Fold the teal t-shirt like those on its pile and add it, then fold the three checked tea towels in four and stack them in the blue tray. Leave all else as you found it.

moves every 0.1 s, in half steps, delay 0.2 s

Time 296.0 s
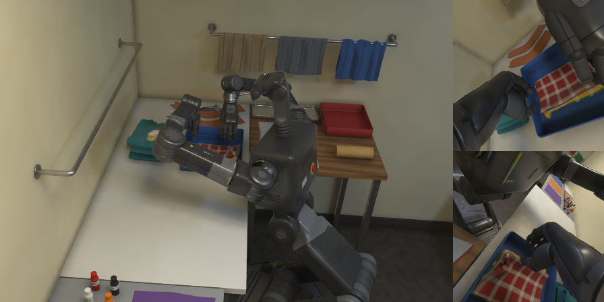C533 R518770695499600500497500400024t515527624i521567625m504567626r487567621l472569609e572748762 L478770696500600500500500400024t515473624i521434625m504434625r487433622l472431609e461720595

R496466520500480500500 L486464497500468500500
R496474522500480500500 L484472497500466500500
R494482523502480500500 L484482497500468500500
R495490515502486500500 L488490498502480500500
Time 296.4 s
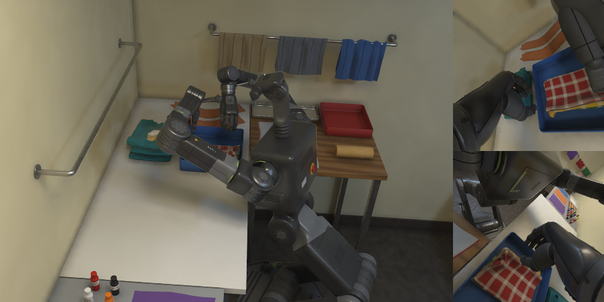C533 R517761699500600499514500401024t515527624i521567625m504567626r487567621l472569609e568746761 L476761697500600500525500403024t515473624i521434625m504434625r487433622l472431609e465712595

hold
hold
hold
hold
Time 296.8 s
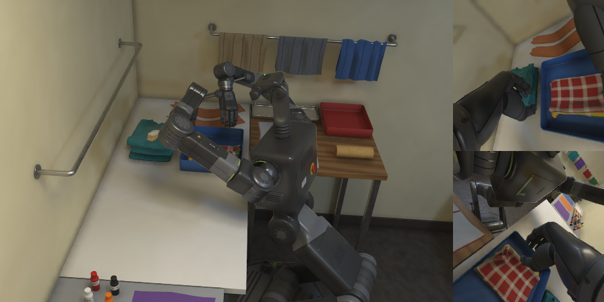C533 R516759703500600500523500403024t515527624i521567625m504567626r487567621l472569609e565746760 L473759697500600500540500408024t515473624i521434625m504434625r487433622l472431609e467709596

hold
R501498496 L501500496
R501498494 L499500494
hold
R501498496
hold
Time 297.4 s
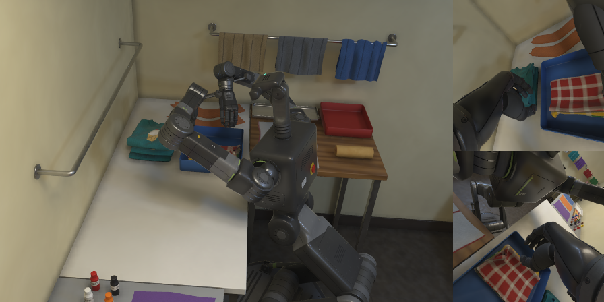C533 R516759703500600500523500403024t515527624i521567625m504567626r487567621l472569609e565745760 L473759696500600500539500408024t515473624i521434625m504434625r487433622l472431609e467709595

hold
R503502494500504500500t500505500i500496500m500494500r500496500l500495500 L508502500500506500500t500496500i500504500m500505500r500506500l500505500
R506508491500508500500 L514508499500512500500
R508516487500514500500t500505500i500496500m500494500r500496500 L518516499500520500500i500504500m500505500l500505500
R511522486500516500500t500505500i500495500m500494499r500496500l500495500 L520522500500524500500t500497500i500504500m500505500r500506500l501505500
